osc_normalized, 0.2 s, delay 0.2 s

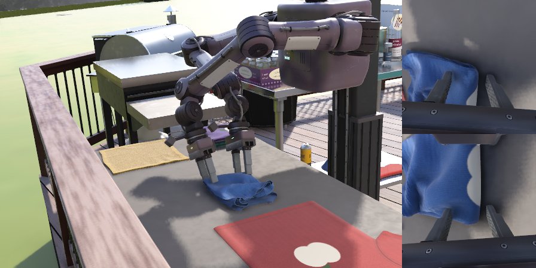R 386 81 828, 15 43 -89, 8 -91 -42, 55. L 498 81 829, -9 42 -90, -1 -91 -42, 55. Base. Camera 987 1262 1375, -35 -89 -30, -92 39 -7

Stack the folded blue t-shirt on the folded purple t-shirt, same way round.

[-0.001, 0.017, -0.015, 0.002, 0.008, -0.001, 0.37, 0.001, 0.013, -0.008, 0.004, 0.002, 0.001, 0.38, 0.000, 0.000, 0.000]
